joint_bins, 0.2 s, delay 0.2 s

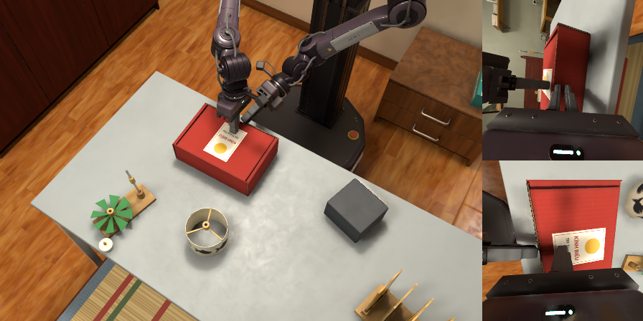R joints 15 4 -32 72 -24 -67 -38, 504 -21 92, 22 10 -97, 97 5 23, 0. L joints 1 7 -65 60 44 4 -55, 442 -21 66, 91 -25 -33, -34 -2 -94, 8. Torso joints 927. Base. Camera 1103 429 1205, -41 -29 -87, -55 83 -2

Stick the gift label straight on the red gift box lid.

117 130 140 152 123 117 133 93 120 134 129 144 131 123 129 107 128 128 128 128
